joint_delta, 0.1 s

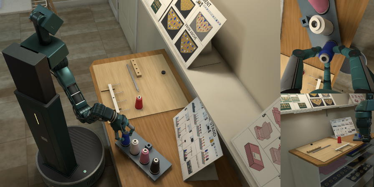R joints 114 44 103 40 -100 154, -37 -516 111, 11 -26 -96, -44 85 -28, 37, tips 0 -27 152, 23 13 152, -23 14 152. Torso joints 500. Base. Camera -818 -963 1440, 61 29 -74, 46 -89 4

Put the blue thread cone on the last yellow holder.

R500499500500501499503t500498500i501501500m498501500 B500500500
